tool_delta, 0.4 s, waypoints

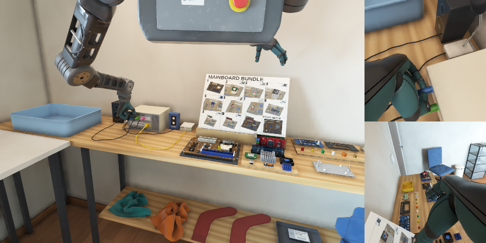R 375 23 980, 43 80 42, 74 -5 -68, 96, tips 15 -12 123, 21 106 124, 4 106 125, -13 107 122. L -273 367 1206, 54 81 23, 84 -49 -23, 0, tips 15 -36 105, 19 -56 108, 6 -45 63, -10 -43 56. Camera 1257, 1 30 95, 100 -2 0

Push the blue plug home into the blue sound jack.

R500500500500500500500 L499499499500500500501t501497499i500502499m500500500r500500500
